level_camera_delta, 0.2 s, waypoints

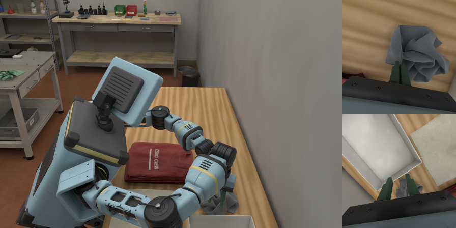R 189 824 797, -4 100 -8, -93 -1 37, 35. L 213 976 1052, 21 98 1, -2 2 -100, 2. Base. Camera 1041, 1 49 87, 100 -2 0

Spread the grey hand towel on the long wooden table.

R508504505499512500500 L501482507503512500498 B500500500
